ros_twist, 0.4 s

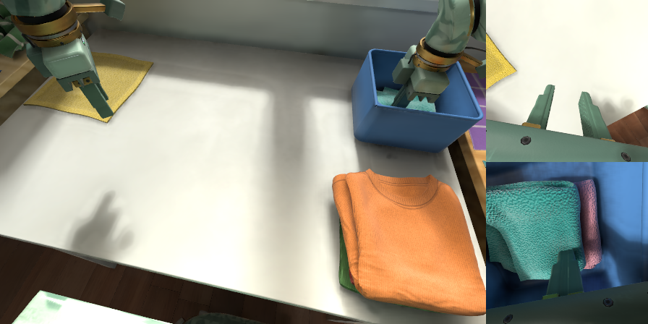R 667 -248 59, 0 0 -100, -100 0 0, 0. L 473 323 151, -1 0 -100, -77 -64 1, 34. Base. Head 12 57. Camera 214 14 448, 53 11 -84, 20 -98 0

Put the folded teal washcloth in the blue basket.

right_twist: {linear: {x: 0.024, y: -0.007, z: -0.023}, angular: {x: 0.01, y: -0.04, z: 0.00}}
right_gripper: {position: 0.000}
left_twist: {linear: {x: 0.000, y: 0.000, z: 0.000}, angular: {x: 0.00, y: 0.00, z: 0.00}}
left_gripper: {position: 0.034}
cmd_vel: {linear: {x: 0.000, y: 0.000}, angular: {z: 0.000}}
head: {pan: 0.00, tilt: 0.00}
